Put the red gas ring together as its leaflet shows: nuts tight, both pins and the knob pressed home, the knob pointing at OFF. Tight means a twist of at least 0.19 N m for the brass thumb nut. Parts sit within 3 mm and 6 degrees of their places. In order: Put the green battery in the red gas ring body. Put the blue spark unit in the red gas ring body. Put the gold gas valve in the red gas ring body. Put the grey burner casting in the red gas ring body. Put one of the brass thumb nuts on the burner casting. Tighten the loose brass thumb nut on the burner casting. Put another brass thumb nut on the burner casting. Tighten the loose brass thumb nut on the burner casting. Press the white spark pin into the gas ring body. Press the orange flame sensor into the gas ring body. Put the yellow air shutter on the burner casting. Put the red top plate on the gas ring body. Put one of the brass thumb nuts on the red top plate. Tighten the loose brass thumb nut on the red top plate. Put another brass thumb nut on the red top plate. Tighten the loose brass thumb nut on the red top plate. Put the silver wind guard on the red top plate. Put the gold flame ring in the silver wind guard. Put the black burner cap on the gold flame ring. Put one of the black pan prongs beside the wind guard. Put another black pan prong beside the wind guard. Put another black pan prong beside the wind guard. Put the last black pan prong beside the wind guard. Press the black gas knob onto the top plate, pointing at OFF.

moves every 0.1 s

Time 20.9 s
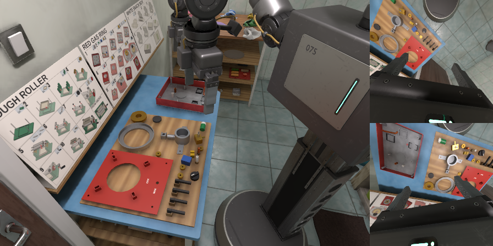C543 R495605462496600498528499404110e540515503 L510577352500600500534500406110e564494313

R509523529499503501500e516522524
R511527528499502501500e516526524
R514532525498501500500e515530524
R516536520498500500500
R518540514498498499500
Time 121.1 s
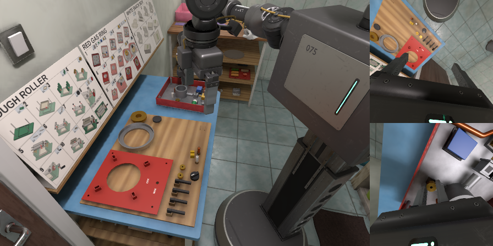C543 R500689531500600500536500407022e542574521 L510577352500600500534500406110e564495313

R500501500500555500500
R500501500500555500500
R500501500500555500500
R500501500500555500500
R500501500500555500500
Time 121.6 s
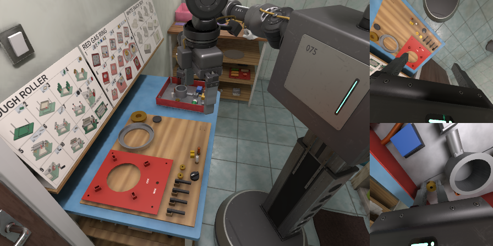C543 R500689531500600500441500419022e542574521 L510577352500600500534500406110e564495313

R500501500500551500500e498499500
R500501500500533500500
hold
hold
hold
R500501500500500500514
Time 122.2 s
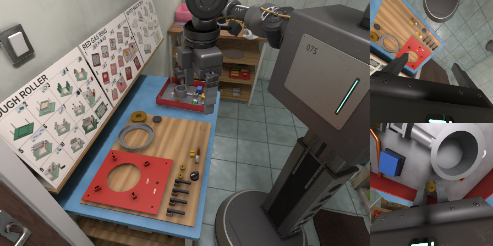C543 R500689531500600500410500457022e542574521 L510577352500600500534500406110e563494313

R500501500500496500511
R500501500500478500500
R500500500500459500500
R500499500500449500500
R501499500500446500500
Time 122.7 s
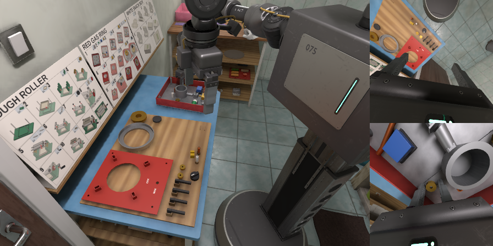C543 R500689531500600500442500419033e542574521 L509577353500600500534500406110e564494313

R501500500500447500500
R500500500500447500500
R500500500500447500500
R500500499500446500500
R500499499500447500500
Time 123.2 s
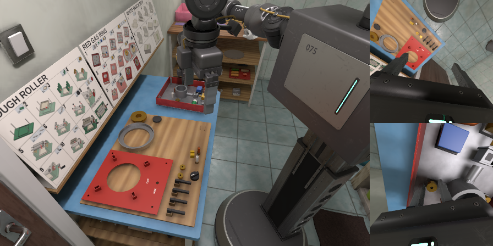C543 R500689531500600500535500406033e542574521 L510577353500600500534500406110e564494313

R500499499500447501500
R500499500500447501500
R500500500500446500500
R500500500500447500500
R500500500500447500500
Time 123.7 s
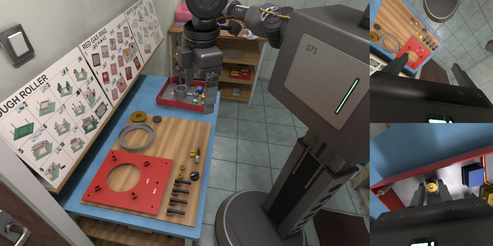C543 R500689531500600499597500477033e542574521 L510577353500600500534500406110e564494313

R501500500501447500500
R501500500500447500500
R501499500500446500500
R500499500500447500500
R500500500500447500500
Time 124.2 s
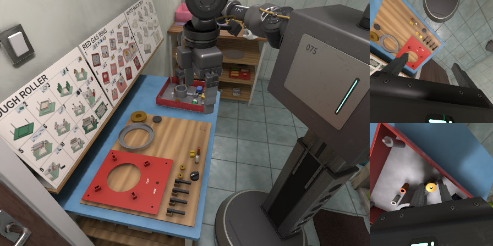C543 R500689532500600499573500569033e542574521 L510577352500600500534500406110e564494313

R500500499500447500500
R500500499500447500500
R500500500500447500500
R500500500500447500500
R500499500500446500500
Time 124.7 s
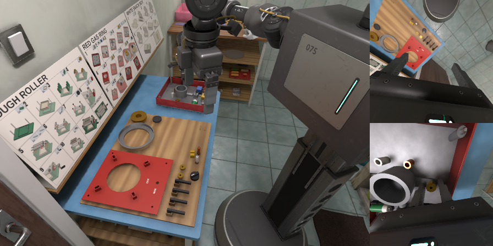C543 R500689531501600500484500599033e542575520 L510577352500600500534500406110e564494313

R500499500499446500500
R500500500499446500500
R500500500500447500500
R500500500500450501467
R500499500500469500500
